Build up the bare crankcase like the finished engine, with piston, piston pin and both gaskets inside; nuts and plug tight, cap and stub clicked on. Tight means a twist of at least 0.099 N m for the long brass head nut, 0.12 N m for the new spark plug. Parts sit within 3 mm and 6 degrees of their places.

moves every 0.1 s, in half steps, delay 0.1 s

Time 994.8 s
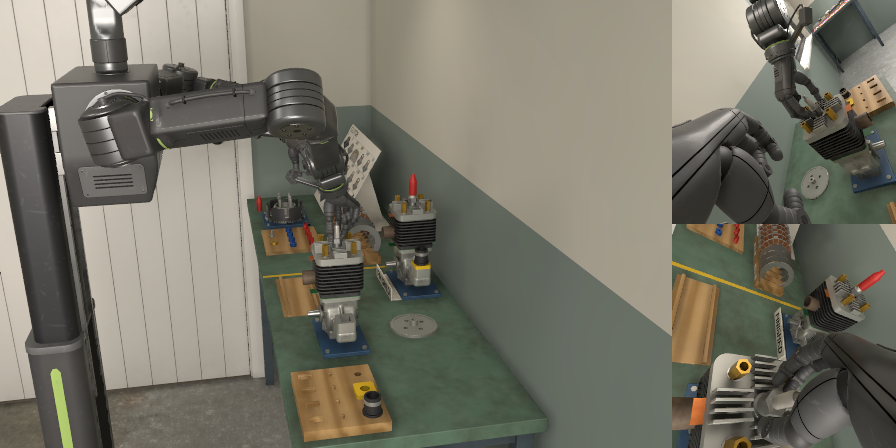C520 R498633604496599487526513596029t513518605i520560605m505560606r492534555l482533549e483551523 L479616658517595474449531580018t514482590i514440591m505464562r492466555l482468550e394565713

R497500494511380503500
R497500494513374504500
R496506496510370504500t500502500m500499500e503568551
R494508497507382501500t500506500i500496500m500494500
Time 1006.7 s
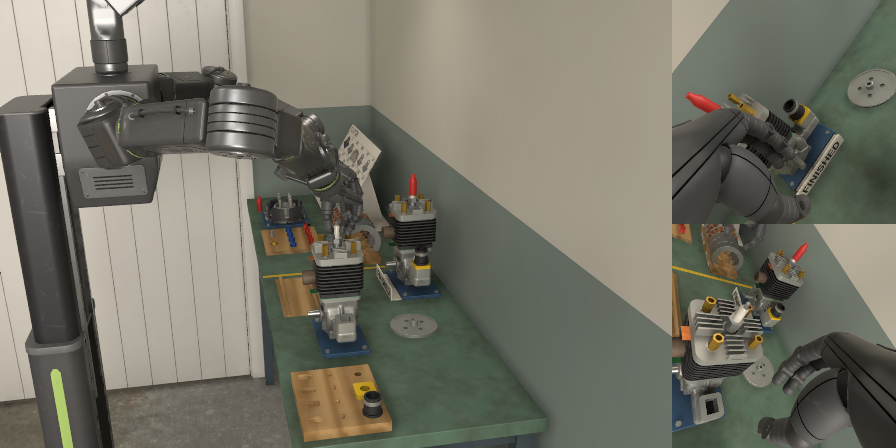C520 R499619568500600502557498582030t513518604i520561605m505561605r492533556l482533550e463549481 L503636663496600500400496507034t513484604i520437606m505437605r492466555l482468550e421568705

R497492426521460487500e422548425 L535532510501454493500
R498492428523462489500 L527524507501466493500
R498492428524462487500
R498490431527464490500
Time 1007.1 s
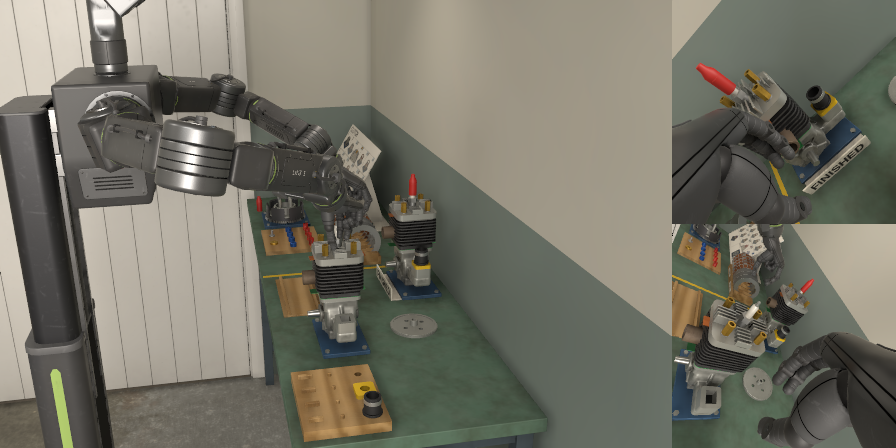C520 R500618556505599516536483592030t513518604i520561605m505561605r492533556l482533550e449557469 L509641665500600500401500485034t513484605i520437605m505437605r492466555l482468550e426573702

R498492434527464490500
R498492451521474493500
hold
R499496493504494499500
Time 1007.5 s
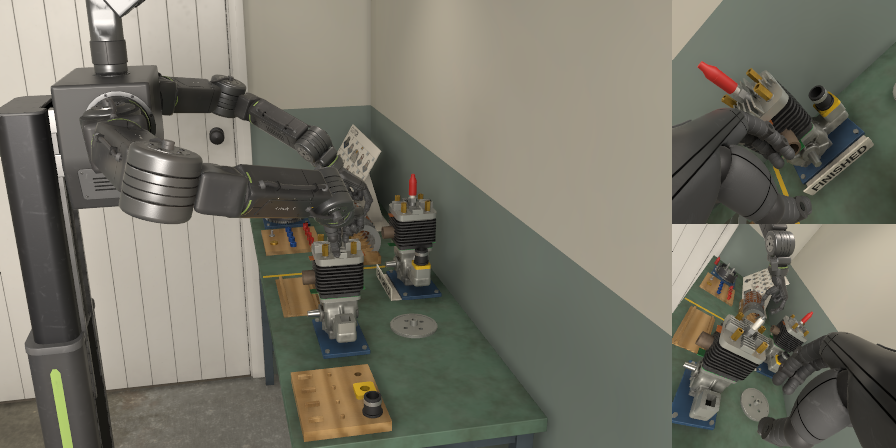C520 R500617547506595530520469593030t513518604i520561605m505561605r492533556l482533550e442562464 L509641665500600501401500485034t513484605i520437605m505437605r492466555l482468550e426573702

hold
hold
hold
R496500501
hold
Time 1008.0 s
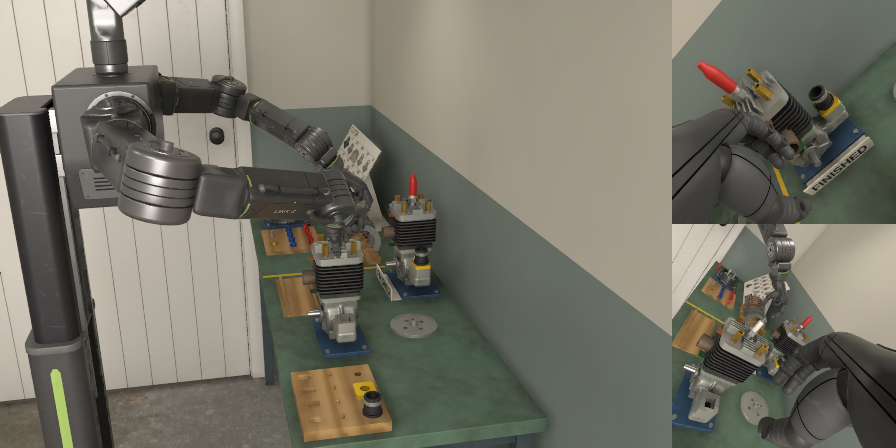C520 R500616547506595530519469593030t513518604i520561605m505561605r492533556l482533550e442562464 L509641665500600501401500485034t513484605i520437605m505437605r492466555l482468550e426573702

L497500503
hold
hold
hold
hold
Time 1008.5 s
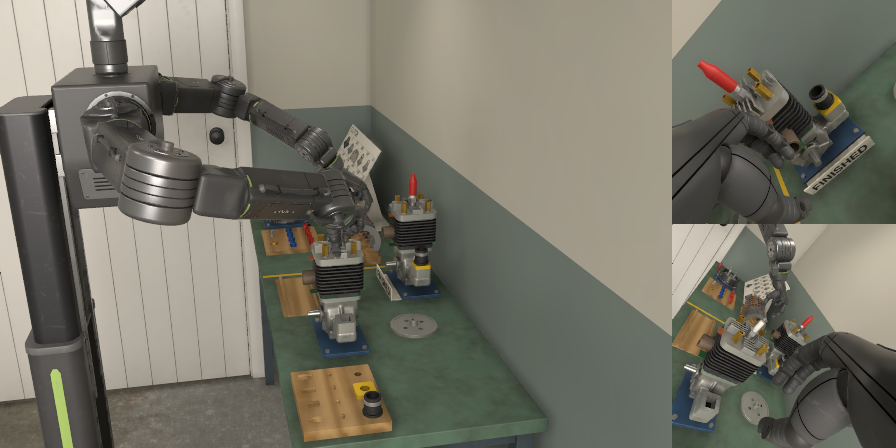C520 R500617547505595530519469593030t513518604i520561605m505561605r492533556l482533550e442562464 L509641665500600501401500485034t513484605i520437605m505437605r492466555l482468550e426573702

L497498500 B500501501
B501506505
B503515511
B504525517
B506534523
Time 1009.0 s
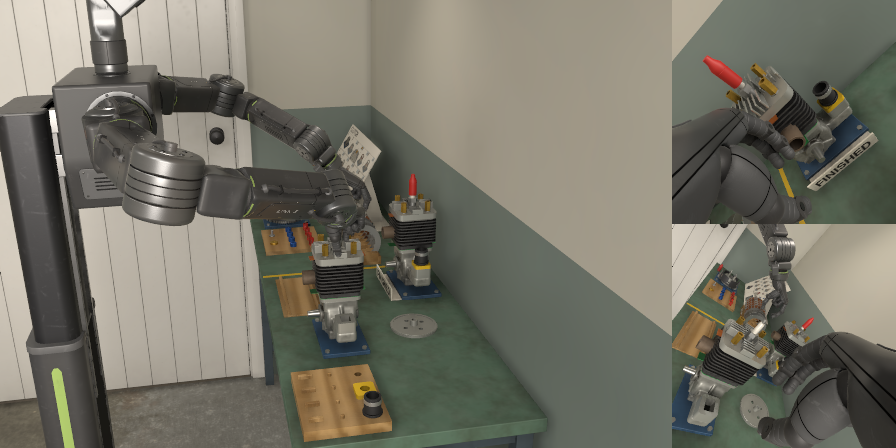C520 R501617552505595531517469593030t513518604i520561605m505561605r492533556l482533550e445562472 L507640670500600501401500483034t513484605i520437605m505437605r492466555l482468550e422573709

B507543529
B508550535
B508556540
B508561543
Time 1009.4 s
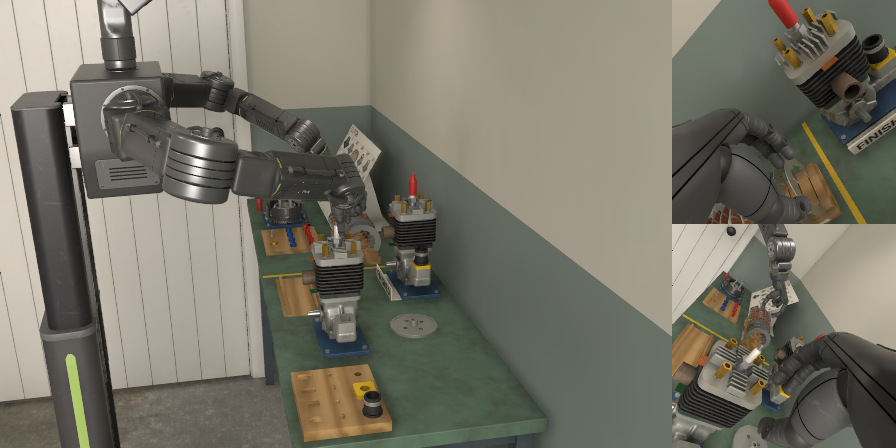C520 R502617582502595531509469595030t513518604i520561605m505561605r492533556l482533550e454562498 L498641701500600501403500475034t513484605i520437605m505437605r492466555l482468550e409573732

B509565546
B509568548
B509570550
B509571550
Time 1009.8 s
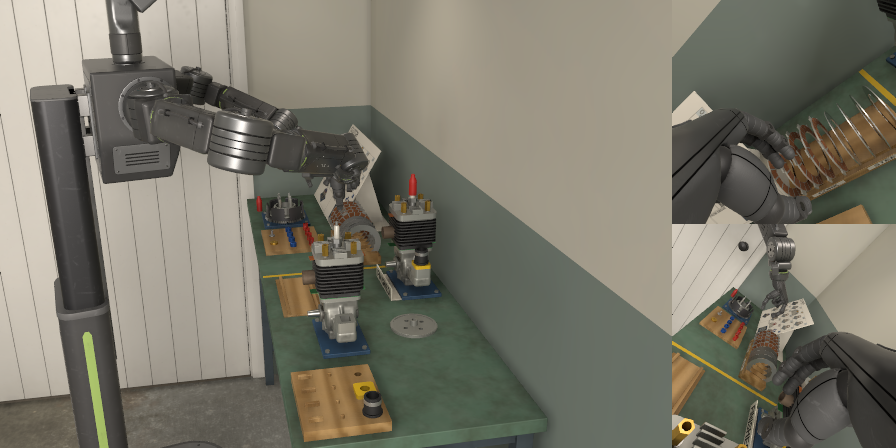C520 R499617625498595531496469595030t513518604i520561605m505561605r492533556l482533550e463562537 L479641743500600501408500462034t513484605i520437605m505437605r492466555l482468550e386573762

B510570549
B510567547
B509563544
B508559541
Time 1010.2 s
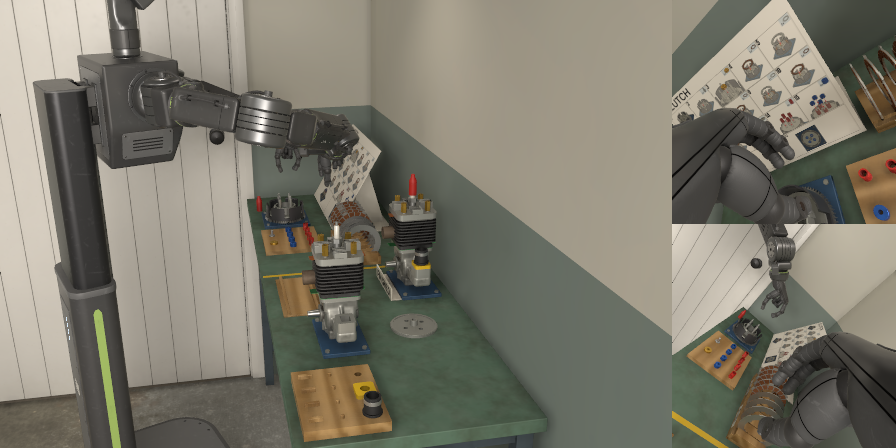C520 R489617671494595530483469594030t513518604i520561605m505561605r492533556l482533550e466562576 L453641784500600500414500449034t513484605i520437605m505437605r492466555l482468550e359573790

B507553537
B507546533
B506538527
B505530521
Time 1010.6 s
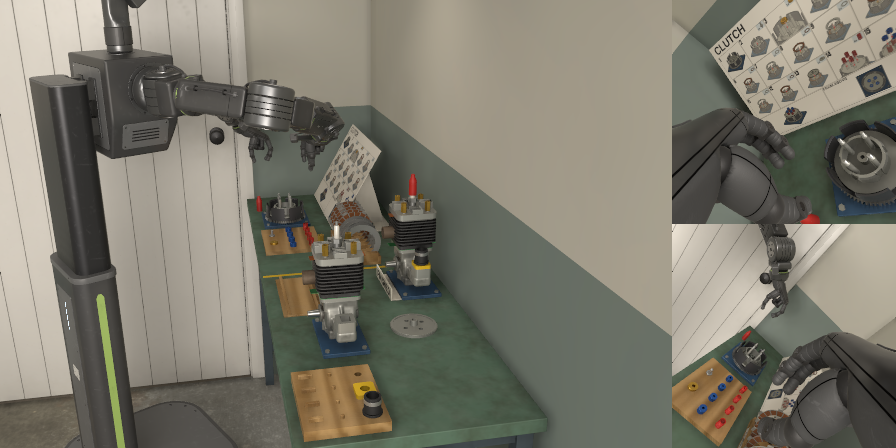C520 R477616703491595529473470591030t513518604i520561605m505561605r492533556l482533550e465562605 L430641812500600500419500441034t513484605i520437605m505437605r492466555l482468550e338573806

B503521515
B502511508
hold
hold
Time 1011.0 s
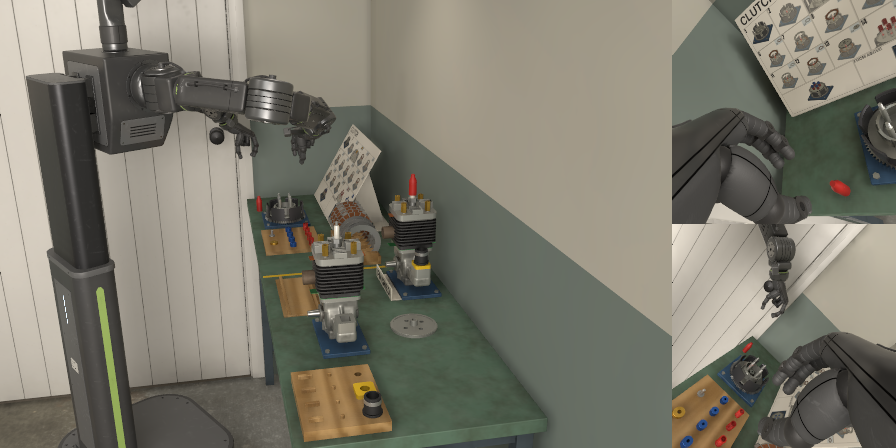C520 R472616714490595529470470590030t513518604i520561605m505561605r492533556l482533550e464562613 L421641821500600500422500438034t513484605i520437605m505437605r492466555l482468550e331573811

hold
hold
hold
hold
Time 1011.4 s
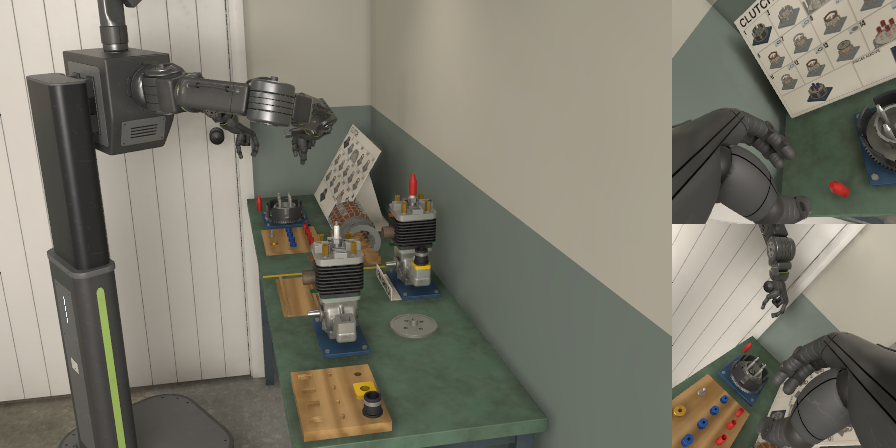C520 R473617713490595529470469590030t513518604i520561605m505561605r492533556l482533550e464562613 L422641820500600501422500438034t513484605i520437605m505437605r492466555l482468550e332573811

hold
hold
hold
L506530506
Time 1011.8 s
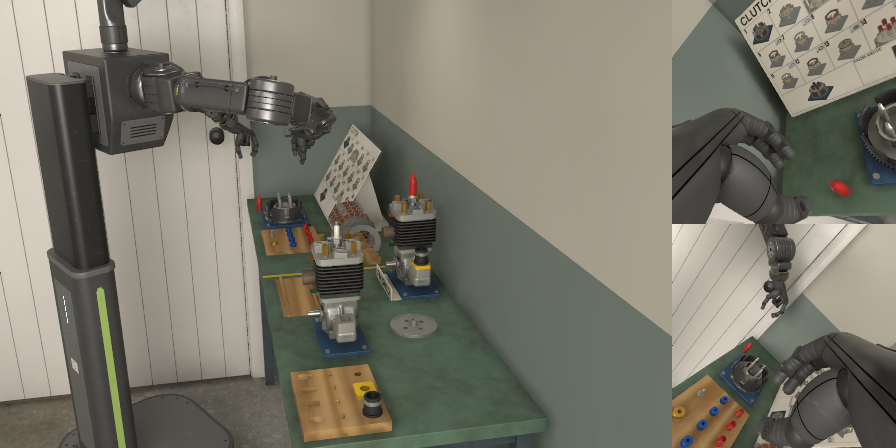C520 R473617713490595529470469590030t513518604i520561605m505561605r492533556l482533550e464562613 L422641820500600501422500438034t513484605i520437605m505437605r492466555l482468550e331573811

L511564514
L517598523
L523608525
L523612525e555556479
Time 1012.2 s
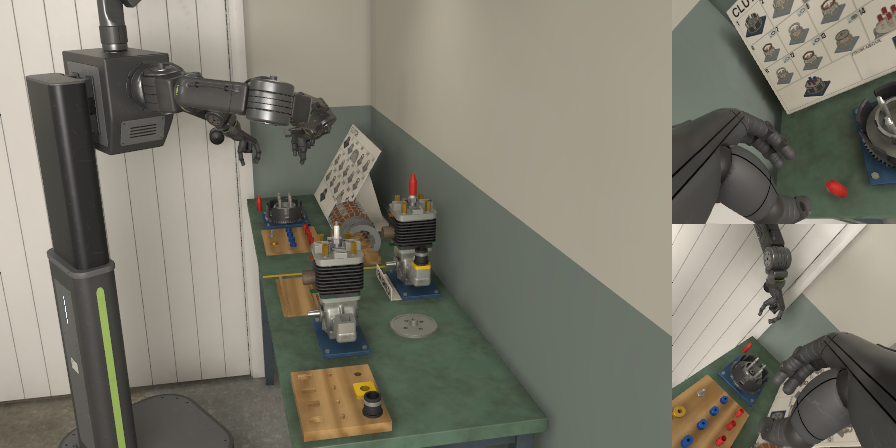C520 R473617713490595529470469590030t513518604i520561605m505561605r492533556l482533550e464562613 L424652823500600500422500438034t513484605i520437605m505437605r492466555l482468550e337580809

L521610524e559554474
L517598520
L514578517
L509548511
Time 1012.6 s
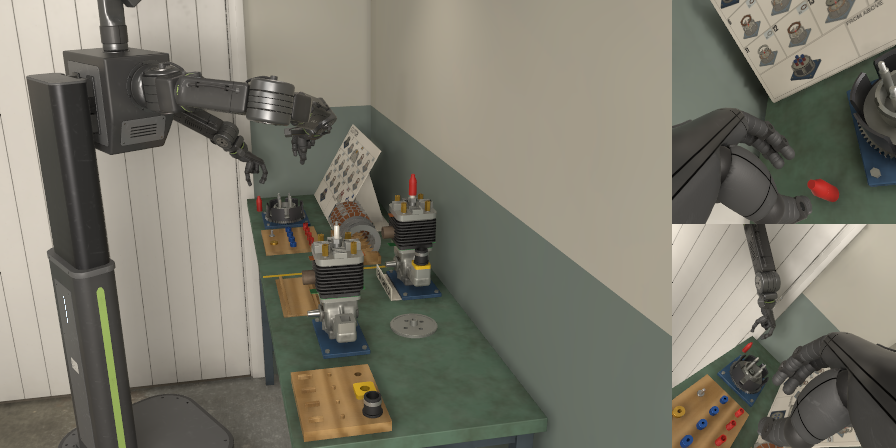C520 R473617713490595529470469590030t513518604i520561605m505561605r492533556l482533550e464562613 L428670827499600500422500438034t513484605i520437605m505437605r492466555l482468550e346588805

L503522506
hold
hold
hold
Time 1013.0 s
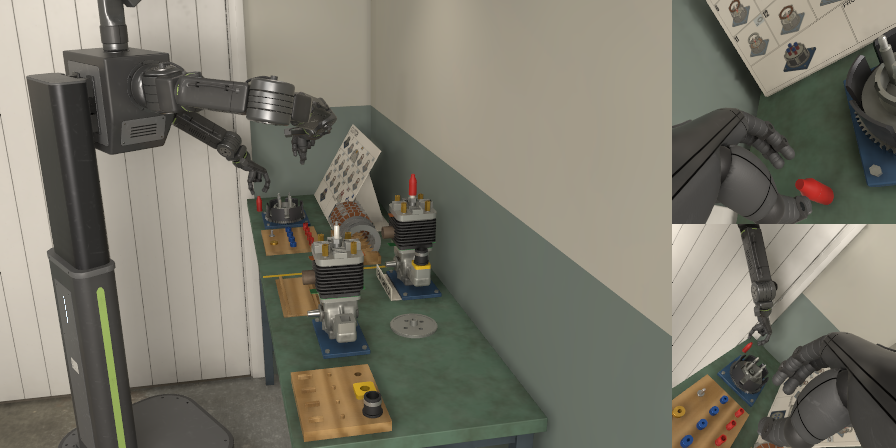C520 R473617713490595529470469590030t513518604i520561605m505561605r492533556l482533550e464562613 L429675828500600500422500438034t513484605i520437605m505437605r492466555l482468550e348590804

L497510500
L499520501
L499534501
L497538500
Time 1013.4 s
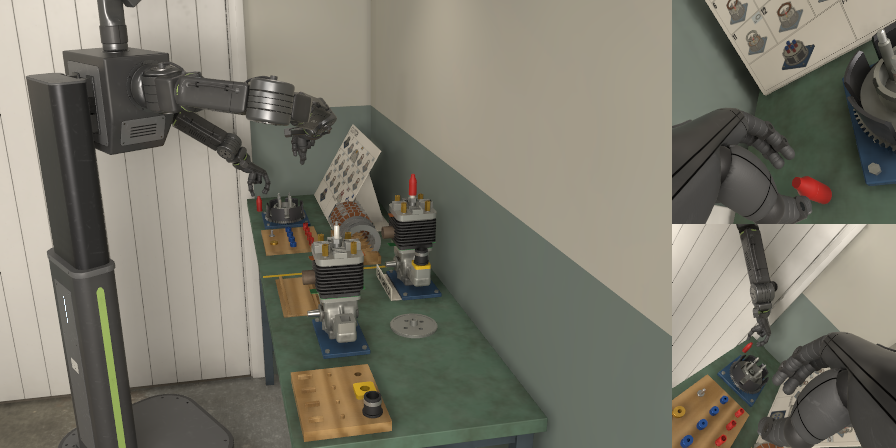C520 R473617713490595529470469590030t513518604i520561605m505561605r492533556l482533550e464562613 L429678829500600501422500438034t513484605i520437605m505437605r492466555l482468550e349592803

L497536497
L499526499
L499516499
L497508500
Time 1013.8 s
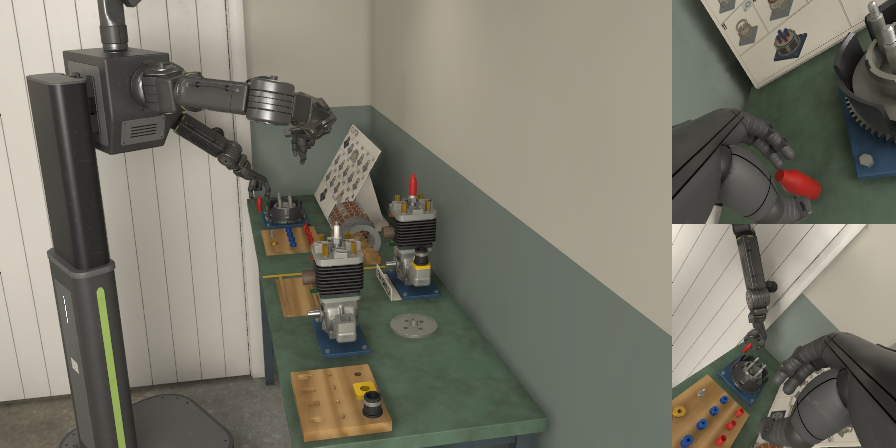C520 R473617713490595529470469590030t513518604i520561605m505561605r492533556l482533550e464562613 L429684829500600500422500438034t513484605i520437605m505437605r492466555l482468550e351595801

hold
L497500500
hold
Lt500495500i500504500m500505500
hold
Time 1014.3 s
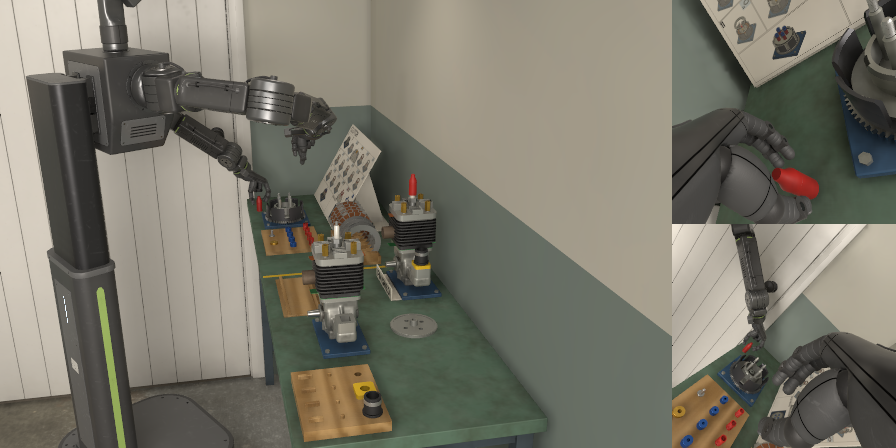C520 R473617713490595529470469590030t513518604i520561605m505561605r492533556l482533550e464562613 L429684829500600501422500438033t513483605i520438605m505438605r492466555l482468550e351596800

Lt500495500m500505500
Lt500495500i500504500m500505500
Lt500496500m500505500
Lt500496500i500504500m500505500
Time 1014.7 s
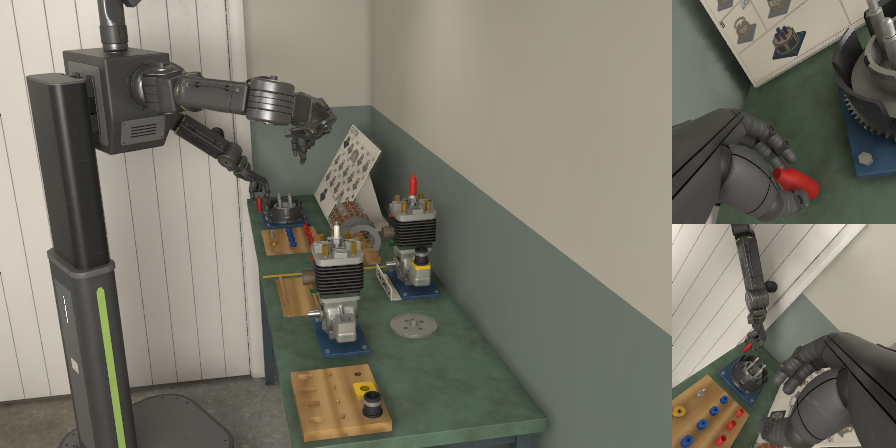C520 R473617713490595529470469590030t513518604i520561605m505561605r492533556l482533550e464562613 L429684829500600501422500438020t513477605i520443605m505445605r492466555l482468550e351596800

Lt500496500i500504500m500505500
Lt500495500m500505500
Lt499500500i500504501m500500499
Lt500501499i500504500m500500499
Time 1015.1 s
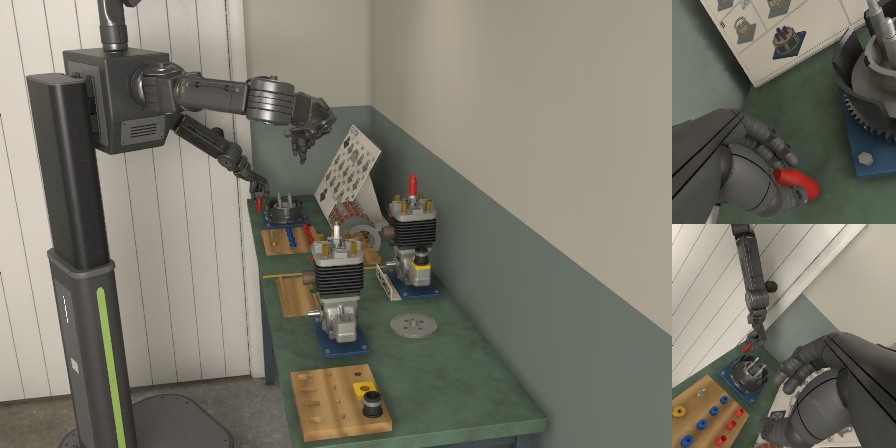C520 R473617713490595529470469590030t513518604i520561605m505561605r492533556l482533550e464562613 L429684829500600501422500438016t513475605i520447605m505447606r492466555l482468550e351596800

Li500505500
Li500506500
Li500505500
Lt500499500i500501500
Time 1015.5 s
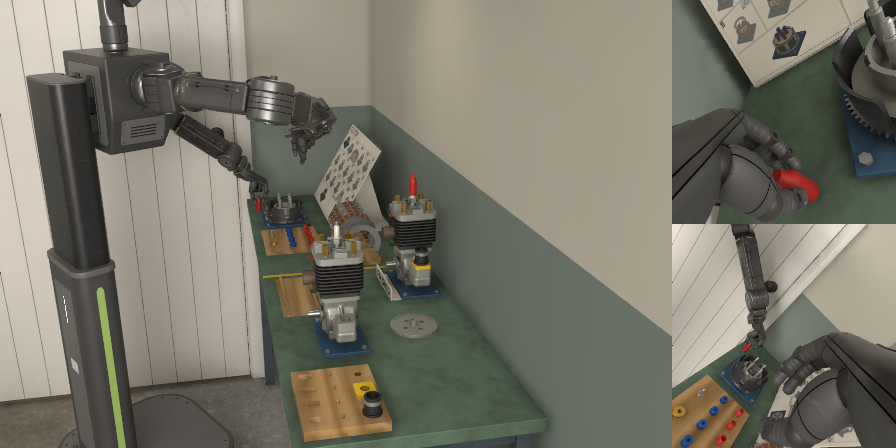C520 R473617713490595529470469590030t513518604i520561605m505561605r492533556l482533550e464562613 L429684829500600501422500438015t513477604i520452606m505447605r492466555l482468550e351596800

Lt500493499i499501499m500502499
Lt501492498i499501498m500503499r500500497l501499498
L499496499i499502499
L499488499t501493499i499504499m500504499
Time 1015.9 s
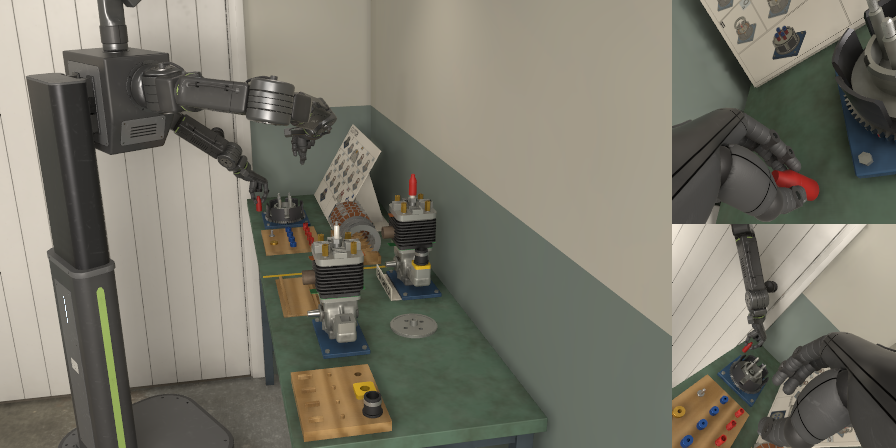C520 R473617713490595529470469590030t513518604i520561605m505561605r492533556l482533550e464562613 L429684829500600501422500438012t513475604i520452605m505447605r492466553l482467548e351596800

L499480499t500492498r500500498l500500498
L497470500i499505498m499505498r500500498
L496466499t501490497i499506498m499506498r500500498l500500498
L497468500r500500498l500500498
